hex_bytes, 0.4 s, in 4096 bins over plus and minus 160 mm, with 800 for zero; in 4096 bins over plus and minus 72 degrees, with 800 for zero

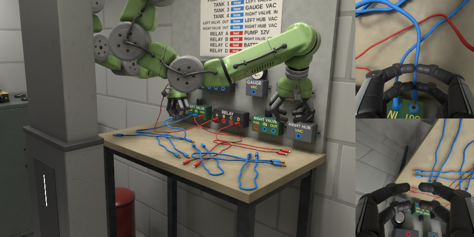R 336 217 979, 7 91 40, -98 0 19, 13, tips 18 -15 130, 18 14 130, -18 15 130, -18 -14 130. L 5 337 1558, 9 99 -10, -68 14 72, 0, tips 18 8 132, 18 -7 132, -18 -8 131, -18 9 130. Base. Camera 395, 0 21 98, 100 0 0

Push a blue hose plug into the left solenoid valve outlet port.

800800800800800800E468008008008008008008008008008008008007A27F880C809801800FFF800800800800800800800800800800800800800800800
